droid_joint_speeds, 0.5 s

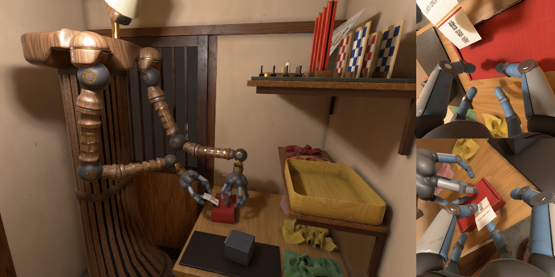R joints -24 -14 -23 105 -41 -58 -130, 500 63 958, 73 6 -68, -68 -7 -73, 32, tips 0 -37 184, 85 0 179, -3 15 180, -85 0 179. L joints -7 20 3 72 19 -93 -55, 669 93 917, -5 -34 -94, -50 82 -27, 70, tips 0 45 178, 45 0 179, 0 -45 179, -45 0 179. Torso joints 644. Base. Camera 815 -1073 1624, -25 93 -26, 97 26 2

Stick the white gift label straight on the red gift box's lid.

[-0.01, -0.22, 0.13, 0.25, 0.05, 0.05, -0.16, 0.79, 0.000, 0.000, 0.000, 0.000, 0.000, 0.000, 0.014, 0.024, 0.007, 0.000, 0.000, 0.000, 0.00, 0.00, 0.00, -0.01, 0.00, 0.00, 0.00, 0.58, 0.000, -0.003, 0.000, 0.000, 0.000, 0.000, 0.000, 0.000, 0.000, 0.000, 0.000, 0.000, 0.000, 0.000, 0.000, 0.000]
